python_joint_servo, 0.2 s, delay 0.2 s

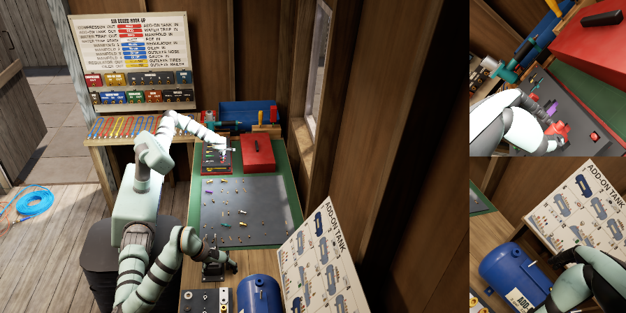R joints 3 95 57 117 138 -120 73, 386 -398 360, 0 0 -100, 100 0 0, 81, tips 13 -10 103, 18 89 104, 3 90 105. L joints 99 107 -111 109 -144 91 -87, 415 572 85, 0 0 -100, -2 -100 0, 7, tips 13 -24 104, 13 -50 105, 6 -38 53. Torso joints 164. Base. Camera 420 -1111 1359, 3 80 -60, 100 -6 -2
right.servo_j([0.051, 1.656, 1.000, 2.050, 2.407, -2.099, 1.282])
right.gripper.move(0.081)
right.move_thumb(0.013, -0.010, 0.103)
right.move_index(0.018, 0.089, 0.104)
right.move_middle(0.003, 0.090, 0.105)
left.servo_j([1.729, 1.868, -1.938, 1.905, -2.521, 1.580, -1.512])
left.gripper.move(0.007)
left.move_thumb(0.013, -0.024, 0.104)
left.move_index(0.013, -0.050, 0.105)
left.move_middle(0.006, -0.038, 0.053)
torso.move(0.164)
base.move(0.000, 0.000, 0.000)

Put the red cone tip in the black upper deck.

right.servo_j([0.051, 1.656, 1.001, 2.051, 2.408, -2.100, 1.283])
left.servo_j([1.708, 1.836, -1.945, 1.880, -2.511, 1.577, -1.489])
left.gripper.move(0.000)
left.move_thumb(0.014, -0.032, 0.103)
left.move_index(0.014, -0.042, 0.103)
left.move_middle(0.006, -0.038, 0.054)
